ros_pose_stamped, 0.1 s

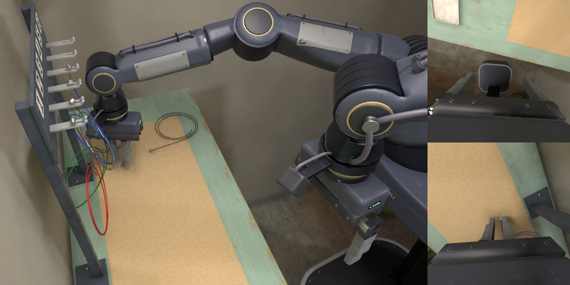R 640 -458 36, 4 7 -100, 85 -53 -1, 17. L 445 -21 214, 0 0 -100, 0 -100 0, 110. Camera 728 180 671, -33 -64 -69, -89 46 0
right_pose: {position: {x: 0.6400, y: -0.4580, z: 0.0357}, orientation: {x: -0.873, y: -0.486, z: -0.032, w: 0.021}}
right_gripper: {position: 0.0167}
left_pose: {position: {x: 0.4454, y: -0.0212, z: 0.2143}, orientation: {x: -1.000, y: 0.000, z: 0.001, w: 0.001}}
left_gripper: {position: 0.1100}

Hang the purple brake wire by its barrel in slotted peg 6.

right_pose: {position: {x: 0.6426, y: -0.4585, z: 0.0354}, orientation: {x: -0.872, y: -0.487, z: -0.032, w: 0.019}}
left_pose: {position: {x: 0.4453, y: -0.0215, z: 0.2143}, orientation: {x: -1.000, y: 0.000, z: 0.000, w: 0.000}}
